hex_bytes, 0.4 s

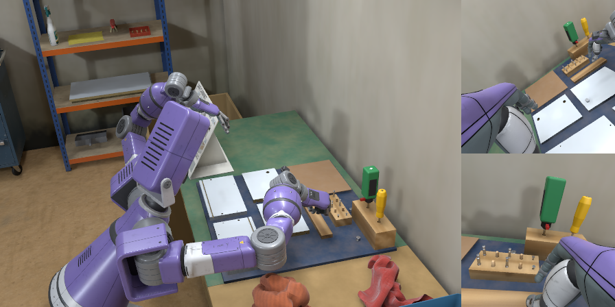R 236 1072 1476, 10 91 39, 99 -7 -11, 11, tips 15 29 124, 15 65 125, 6 43 74, -10 41 66. L -126 865 1701, 0 100 0, -98 0 -21, 96, tips 15 12 123, 21 -106 124, 4 -106 125, -13 -107 122. Base. Camera 1999, -3 49 87, 100 6 0

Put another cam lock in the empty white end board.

6A9AC67986F797AB14E3C800800800800800800800800800800800800800800800800800800000800800800800800800800800800800800800800800800
